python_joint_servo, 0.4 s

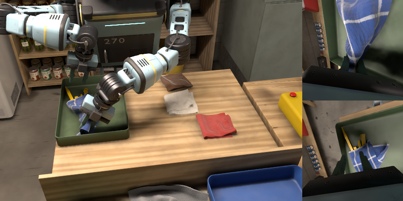R joints 146 39 -109 129 109 -96 79, 360 -212 110, -11 -32 -94, -10 95 -31, 40. L joints 116 -7 -92 54 107 -59 45, 569 -185 41, -2 -55 -84, 17 82 -54, 17. Torso joints 367. Base. Camera 1440 -54 832, -78 10 -62, 14 99 -1
right.servo_j([2.546, 0.688, -1.898, 2.244, 1.906, -1.675, 1.383])
right.gripper.move(0.040)
left.servo_j([2.023, -0.123, -1.599, 0.934, 1.867, -1.030, 0.781])
left.gripper.move(0.017)
torso.move(0.367)
base.move(0.000, 0.000, 0.000)

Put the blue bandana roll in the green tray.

right.servo_j([2.532, 0.791, -1.874, 2.276, 1.972, -1.667, 1.294])
left.servo_j([2.021, -0.122, -1.598, 0.935, 1.866, -1.026, 0.781])
left.gripper.move(0.011)
